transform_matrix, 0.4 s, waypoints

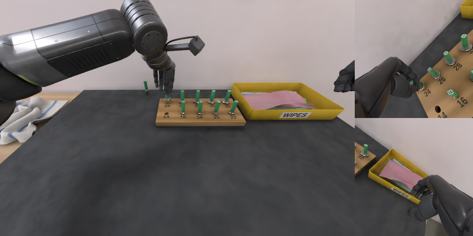R 521 -418 158, 0 0 -100, 100 -5 0, 31, tips 15 24 124, 21 70 125, 4 70 125, -13 71 122, -28 72 109. L 660 32 85, 4 3 -100, -98 19 -3, 2, tips 14 -37 124, 21 -50 125, 4 -57 126, -13 -47 121, -27 -49 109. Base. Head 0 22. Camera 274 -2 305, 73 0 -68, 0 -100 0
right matrix: 0.049 0.999 0.002 0.521 0.999 -0.049 0.000 -0.418 0.000 0.002 -1.000 0.158; gripper: 0.031; thumb: 0.015 0.024 0.124; index: 0.021 0.070 0.125; middle: 0.004 0.070 0.125; ring: -0.013 0.071 0.122; little: -0.028 0.072 0.109
left matrix: -0.188 -0.982 0.036 0.660 -0.982 0.189 0.032 0.032 -0.038 -0.029 -0.999 0.085; gripper: 0.002; thumb: 0.014 -0.037 0.124; index: 0.021 -0.050 0.125; middle: 0.004 -0.057 0.126; ring: -0.013 -0.047 0.121; little: -0.027 -0.049 0.109
base: 0.000 0.000 0.000
head: 0.001 0.380

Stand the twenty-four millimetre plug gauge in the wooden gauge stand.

right matrix: 0.043 0.999 0.002 0.521 0.999 -0.043 -0.001 -0.418 -0.001 0.002 -1.000 0.159; thumb: 0.015 0.023 0.124
left matrix: -0.186 -0.982 0.037 0.660 -0.982 0.187 0.029 0.033 -0.036 -0.031 -0.999 0.078; gripper: 0.000; thumb: 0.013 -0.047 0.121; index: 0.021 -0.047 0.124; middle: 0.004 -0.048 0.122
base: 0.000 0.000 -0.001
head: 0.000 0.382
